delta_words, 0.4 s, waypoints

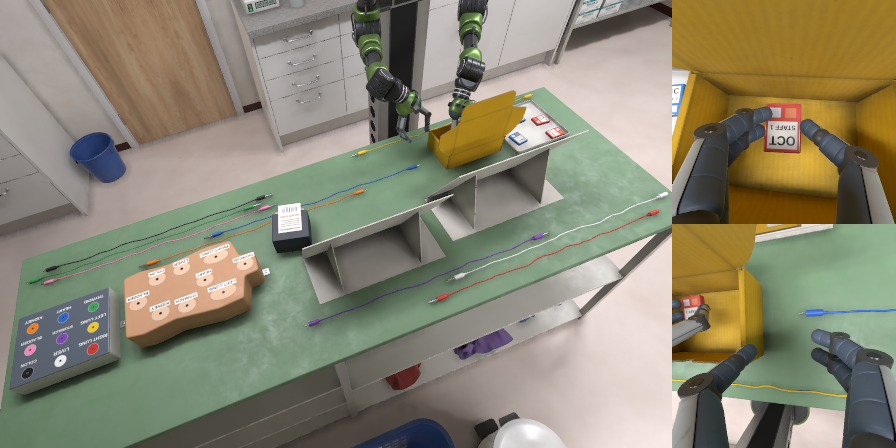R 203 964 1087, 30 91 -28, -90 16 -41, 60, tips 0 -39 146, 12 38 146, -12 38 147. L 396 1014 1095, 30 81 -51, -93 12 -35, 34, tips 0 27 146, 12 -21 146, -12 -28 147. Base. Camera 1078, -8 81 59, 100 9 0

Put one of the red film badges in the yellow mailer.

R right 0 open 1t500500500i500500500m500501500 L left 4 down 39 near 1 tipaway 4 ccw 1 tipleft 3 close 15t500496499i500499500m500506499 B500500500
